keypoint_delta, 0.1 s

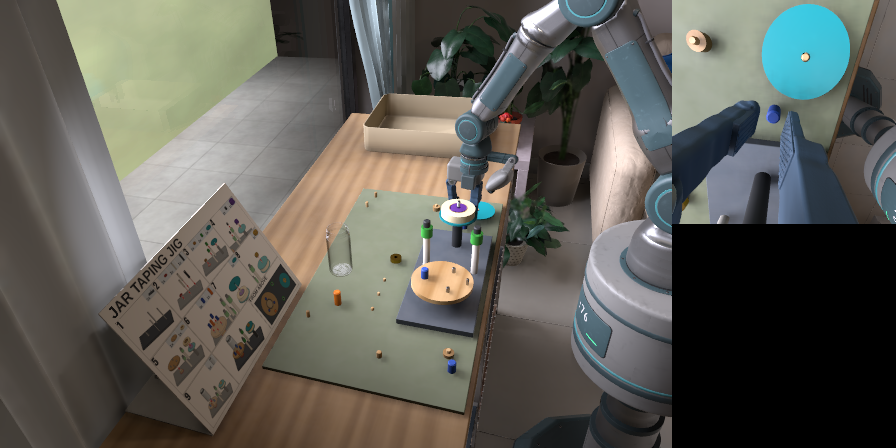R 279 803 1172, 0 100 0, 88 0 -47, 26. Base. Camera 856, -4 57 82, 100 8 0

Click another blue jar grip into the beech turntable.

R500508500499500499499500499 B500500500
